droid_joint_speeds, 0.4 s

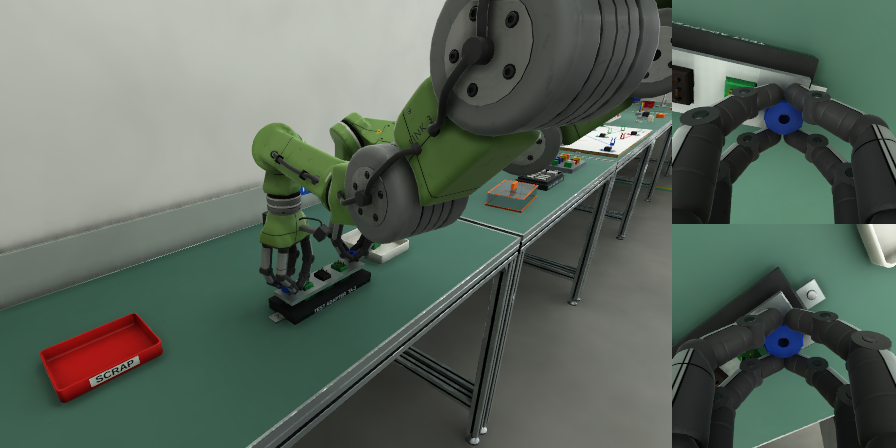R joints -14 8 26 59 143 113 -80, 521 -90 66, -1 0 -100, -55 -83 0, 0, tips 19 -8 145, 18 9 145, -18 6 145, -18 -7 145. L joints -14 10 21 62 142 114 78, 523 85 66, 0 0 -100, -19 98 0, 0, tips 19 8 146, 18 -9 146, -18 -9 146, -18 8 146. Torso joints 843. Base. Camera 13 479 459, 64 -66 -39, -72 -70 0

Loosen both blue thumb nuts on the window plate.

[0.00, -0.08, 0.19, -0.13, 0.01, -0.04, -2.18, 1.00, 0.000, 0.000, 0.000, 0.000, 0.000, 0.000, 0.000, 0.000, 0.000, 0.000, 0.000, 0.000, 0.00, 0.05, -0.14, 0.14, -0.04, 0.07, 2.17, 1.00, 0.000, 0.003, 0.000, 0.000, -0.003, 0.002, 0.000, 0.000, 0.000, 0.000, 0.003, 0.001, -0.008, 0.000, 0.000, 0.000]
